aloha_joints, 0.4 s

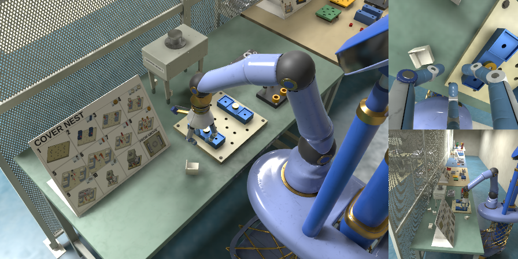R joints -59 18 -41 119 17 49 99, 410 148 95, -1 1 -100, -2 -100 -1, 34, tips 0 -25 146, 21 13 147, -22 13 147. Torso joints 522. Base. Camera -164 778 1146, 45 -47 -76, -72 -69 0
[-1.022, 0.317, -0.724, 2.069, 0.293, 0.857, 1.721, 0.24, 0.000, -0.025, 0.146, 0.021, 0.013, 0.147, -0.022, 0.013, 0.147, 0.522, 0.000, 0.000, 0.000]

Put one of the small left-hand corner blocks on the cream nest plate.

[-1.035, 0.309, -0.547, 2.059, 0.222, 0.836, 1.315, 0.24, 0.000, -0.025, 0.147, 0.022, 0.013, 0.147, -0.022, 0.013, 0.147, 0.522, 0.000, 0.000, 0.000]
